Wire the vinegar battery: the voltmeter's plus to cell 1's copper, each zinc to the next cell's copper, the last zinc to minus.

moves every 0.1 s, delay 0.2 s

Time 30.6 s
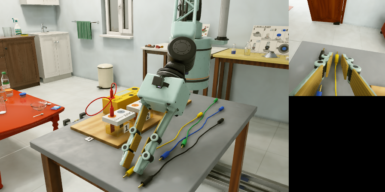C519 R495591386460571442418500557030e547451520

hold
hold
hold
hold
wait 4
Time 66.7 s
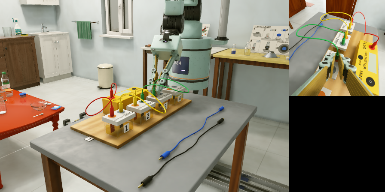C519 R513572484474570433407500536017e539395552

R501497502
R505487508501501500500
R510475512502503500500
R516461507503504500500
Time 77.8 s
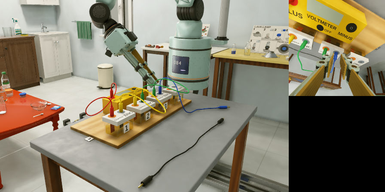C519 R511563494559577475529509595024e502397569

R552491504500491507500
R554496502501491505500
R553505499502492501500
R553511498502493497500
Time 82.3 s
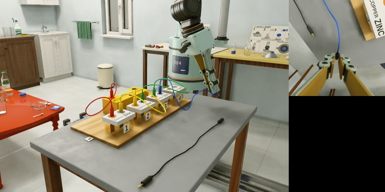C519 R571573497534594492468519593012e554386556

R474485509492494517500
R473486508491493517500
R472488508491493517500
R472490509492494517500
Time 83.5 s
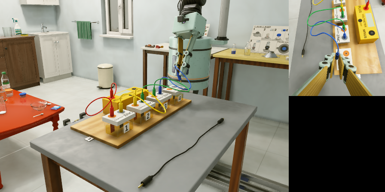C519 R538560506477587457429515569012e562372569

R490512502493495517500
R494514500494495515500
R497511500496497511500
R499506500497498506500
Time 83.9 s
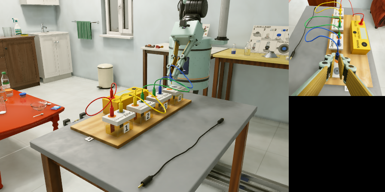C519 R533563508463576446421504561012e565383557

hold
hold
hold
hold
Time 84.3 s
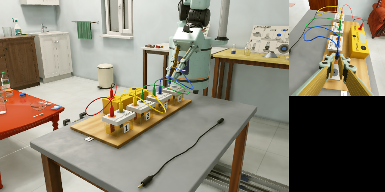C519 R532565508459570442419500559012e567388553

hold
R500503500
R500506500
R500509499
R500509500
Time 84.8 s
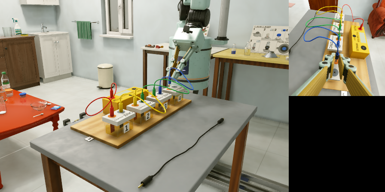C519 R532566508459571443419500559012e567389551

R500509501501500500500
R500509501
R500510500
R500510500
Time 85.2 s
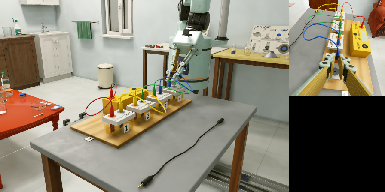C519 R532569508459570442419500559012e567392549

R500510501502500499500
R500512500
hold
hold
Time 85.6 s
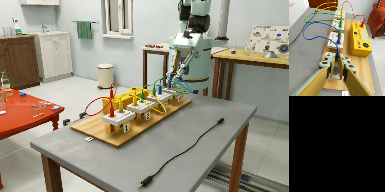C519 R532572508458570442419500559012e567395546

R500504500501500499500
R499501500500500500512
R499500500
hold
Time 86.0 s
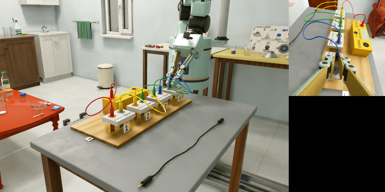C519 R532572508458570442419500559012e567396546

hold
R501499500501500499500
R504493504504500495500
R508486509507499491500
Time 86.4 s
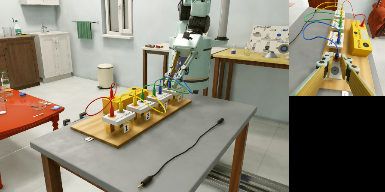C519 R532572508458570442419500559024e567395547

R513481510510499487500
R517482507512499485506
R519486501513498484500
R521490495513498484500
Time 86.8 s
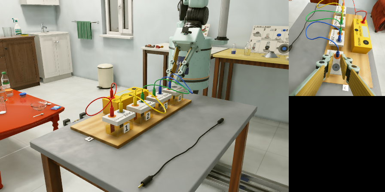C519 R536567511468580449419504559024e564379561

R522497487514498484500
R523500481514498484500
R521504475515498485500
R521505471515498486500
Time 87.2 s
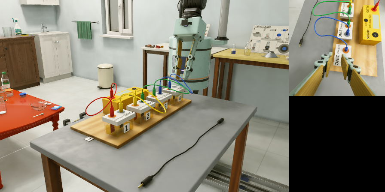C519 R545564508486593465420510559030e561372569

R521503465516498487500
R522500460516498488500
R518504461516499489500
R517505461516500489500
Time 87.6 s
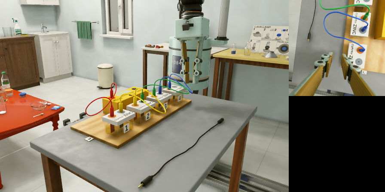C519 R553565496504599487421511560030e559380561

R517505461515500488500
R517506461515499488500
R517507463515499489500
R517508466514500490500
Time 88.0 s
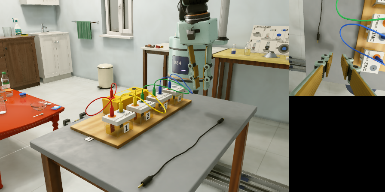C519 R560567480519598512422508562030e556399545

R515509470513500490500
R513510473512500491500
R511511476512500491500
R510512480512500491500
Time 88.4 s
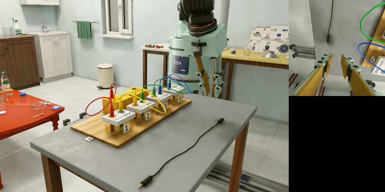C519 R566569466530590532422504562030e555424529

R508513483511500492500
R506514486511500492500
R504515490511500492500
R502515494509501493500
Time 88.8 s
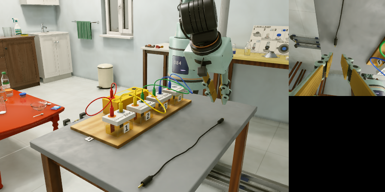C519 R570573458538579547422500562030e553452519

R502509499506501495500
hold
hold
R500501500
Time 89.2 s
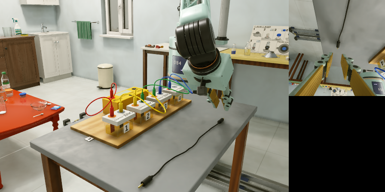C519 R570577456543571556422499562030e551469515

hold
hold
R500501500
hold
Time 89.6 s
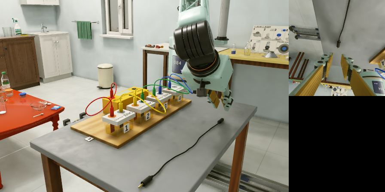C519 R571577456544570556422500562030e551470515

hold
hold
R501514501
R501527502
R501532502500501500500
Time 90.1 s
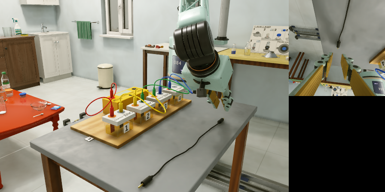C519 R571577456544570556422500562030e551470515

R500525500
R500517500
R500511500
R500504500
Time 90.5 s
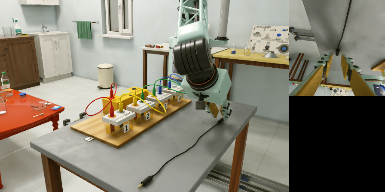C519 R571589456545570555422500563030e551479514

hold
R500501500500500500490
R500501500500500500490
R500501500500500500490
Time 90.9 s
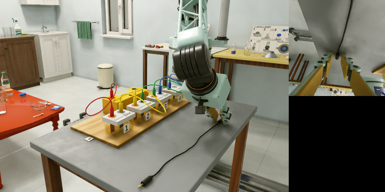C519 R571591456545570555422500563030e551479514

R500501500499500500477
hold
hold
R500499500500500501500
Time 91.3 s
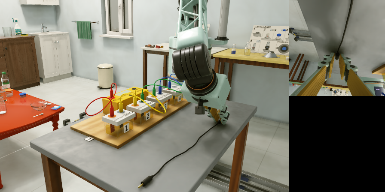C519 R571591456545571555422501563012e550479514

R500492502496497503500
R500484504491495504500
R498479507487493506500
R496479509486492507500
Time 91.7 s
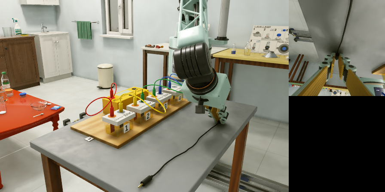C519 R571590457543573554421501561012e552469515

R494480512487492508500
R492480515486492508500
R491482518486491508500
R491482521486490508500
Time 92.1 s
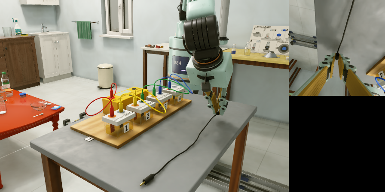C519 R569582461531585542415505552012e557438523

R490483523486490508500
R488483525486490508500
R486484526485490508500
R486486528485490508500
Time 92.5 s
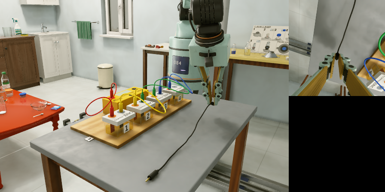C519 R565575470518595526408507539012e561411536

R485486530486490508500
R485487530486490508500
R485487530486490508500
R485487529486491508500
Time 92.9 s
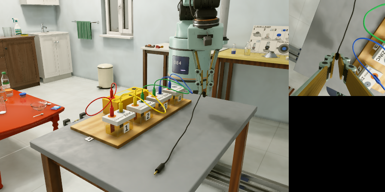C519 R560570481507600507403505526012e562393548

R484487528486491507500
R483488528486490506500
R482489526487489504500
R485491521490491502500
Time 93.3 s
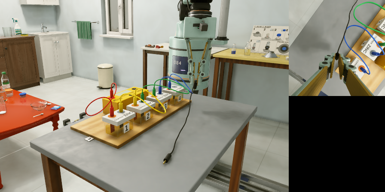C519 R552564495496598482400498509012e562375566

R487495515493493500500
R489497512495494499500
R488496514494494499500
R486497519491491498500
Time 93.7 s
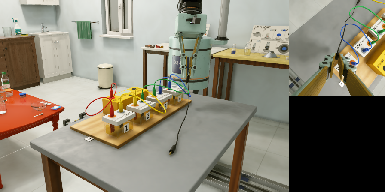C519 R547561503496594467400495497012e556370573

R480498521487489497500
R479501522486488494500
R483505520486487493500
R486509515487487493500
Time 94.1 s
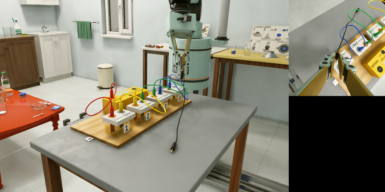C519 R539559511504588453401497484012e542370576

R488512511487487493500
R492513506487488494500
R495513503489490495500
R498509501493494497500
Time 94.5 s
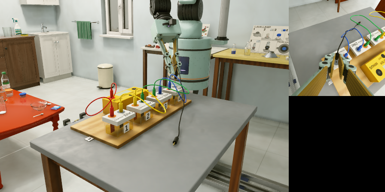C519 R534563517521577440406500467012e518381574

R499504500
R500501500500499500500
hold
hold
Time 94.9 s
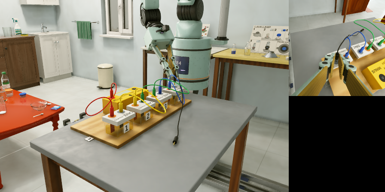C519 R533565517529571435408500460012e510388573

R500503500
R500506500
R500508500
R499508501
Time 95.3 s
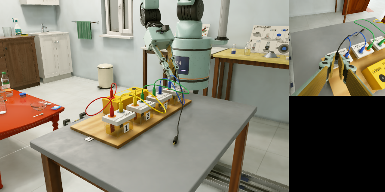C519 R533566517529571436409500459012e510388572

R499509500
R500509500
R500510500501500501500
R500510500
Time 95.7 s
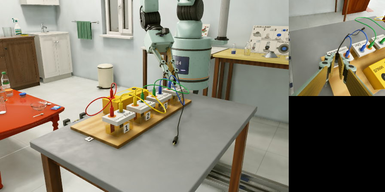C519 R533570517529571435409500459012e507392569

R500511500
R500511500
R500508500
R500508500
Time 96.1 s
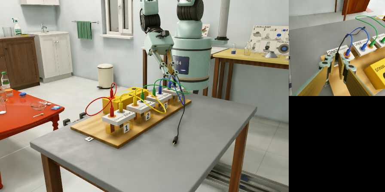C519 R533572517529570435409500459012e506395568

hold
hold
R500504500502500501500
R500501499500500500512
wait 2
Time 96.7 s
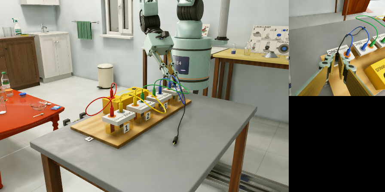C519 R533572517529570435409500459012e505395568

hold
R500498501501501500500
R496487506503504503500
R493474508505508506500
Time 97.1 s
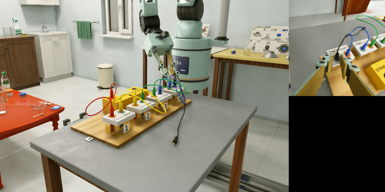C519 R533572517529570435409500459024e506395568

R492464496505512509500
R492462477505514510506
R495466460504513508500
R498471452502512506500
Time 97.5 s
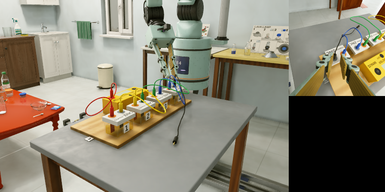C519 R530561517515575436405494471024e523377576

R500478445500511505500
R504481444499510504500
R505484443497509503500
R507488443496508502500
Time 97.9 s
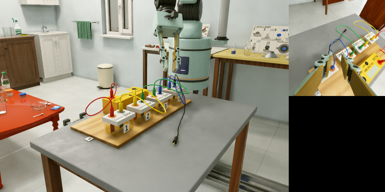C519 R529551500501578437402489484030e538371577

R508492443496508501500
R508495442495508500500
R508500442495507500500
R507507443495507500500
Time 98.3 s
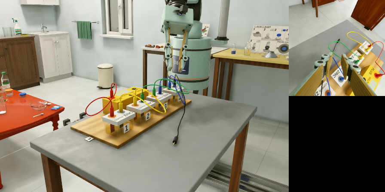C519 R532546473492576435401487497030e551373570

R504513444495508500500
R500521446495509499500
R496529451495509498500
R491534456495510497500
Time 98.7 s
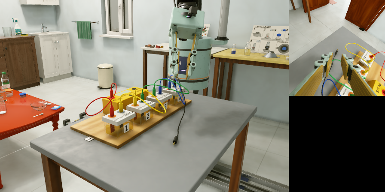C519 R534550450485573433401488509030e557385557

R488540461496510496500
R487544466496511495500
R489543476496510495500
R492537485497508496500
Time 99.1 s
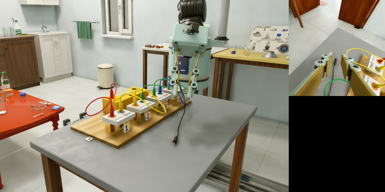C519 R531565432480572433403494523030e556403542

R496522493498505498500
hold
hold
hold
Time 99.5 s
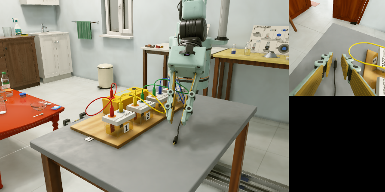C519 R528578426477571434405500532030e555412536

R500515499500499500500
R500527499500497500500
R500533499
R500525501499499500500
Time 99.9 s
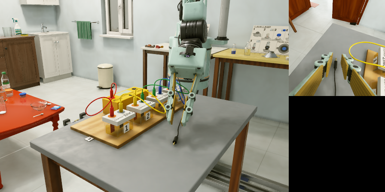C519 R528581426478571434405500532030e555416533

R501516500
R500511500
R500504500
R500501500500500500490
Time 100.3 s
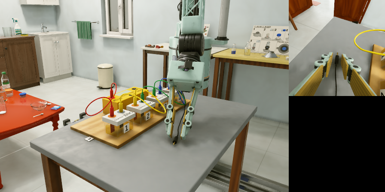C519 R528591426479571433405500530030e554423530

R500501500500500500470
hold
hold
hold
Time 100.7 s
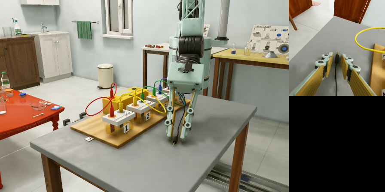C519 R528591426478570432405500530023e554423530

hold
R500499500501500499500
R500492499505501497500
R502482498509501494500
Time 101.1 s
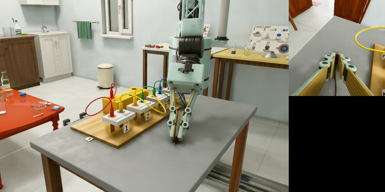C519 R528591426479571433405500530012e554423530

R508472499513502490500
R514467501514502487500
R522463504514503485500
R527460507513504484500
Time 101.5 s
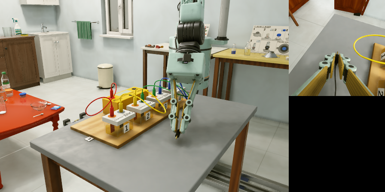C519 R531581426486582444406507534012e553413536

R531457511511505485500
R531456517511505486500
R522456526511505487500
R512457532512506487500
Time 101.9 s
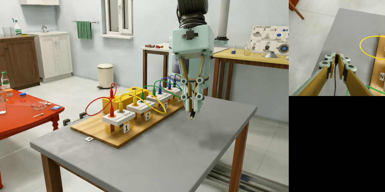C519 R541566430499590457411518541012e555403542

R501460537514506487500
R491464541515506487500
R481470543516506487500
R475475543515506488500
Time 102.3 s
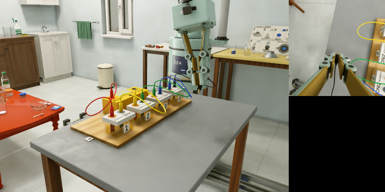C519 R545547446512596473420525554012e552388555

R469484543516506488500
R465490543516506489500
R461497541516506489500
R459503540516506490500
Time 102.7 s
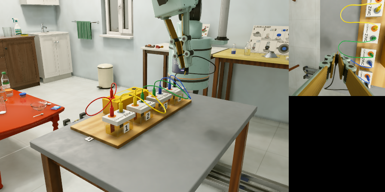C519 R533539464526596490430526567012e540385561

R458510537516506491500
R458514536516506491500
R457518534515506491500
R457521533514506491500
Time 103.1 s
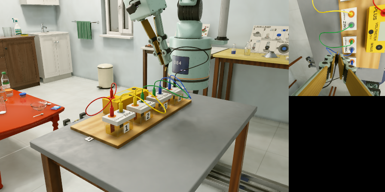C519 R518541478537593505439521576012e528390560

R458524531514507491500
R459527530514507492500
R461531529514506491500
R464534527514506491500
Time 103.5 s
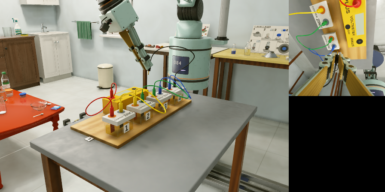C519 R499550493552584519450511586012e505409557

R473535520513506491500
R483532514511505493500
R492520508506503496500
R498508503
